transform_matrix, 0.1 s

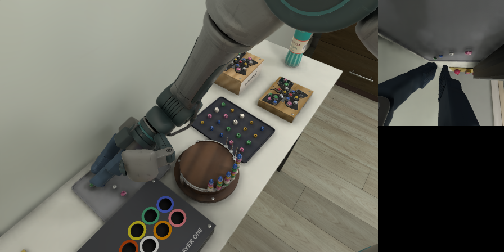R 701 -21 46, 51 69 -51, -74 66 16, 11. Base. Camera 410 145 565, 25 -58 -78, -92 -39 0
matrix: -0.447 -0.736 0.507 0.701 -0.295 0.657 0.694 -0.021 -0.844 0.161 -0.511 0.046; gripper: 0.011
base: 0.000 0.000 0.000

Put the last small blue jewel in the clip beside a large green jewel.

matrix: -0.446 -0.735 0.510 0.702 -0.293 0.659 0.693 -0.019 -0.846 0.159 -0.509 0.045
